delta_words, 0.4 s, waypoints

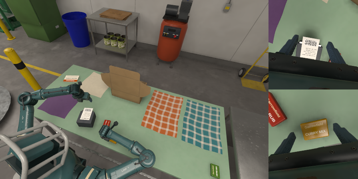R -145 994 417, 10 97 23, 91 1 -41, 104. L -371 851 656, 2 95 32, 99 1 -10, 78. Base. Camera 1857, 2 74 68, 100 -2 0

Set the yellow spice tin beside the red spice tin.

R down 26 tipaway 0 L right 49 down 35 near 37 tipnear 3 cw 3 B500500500
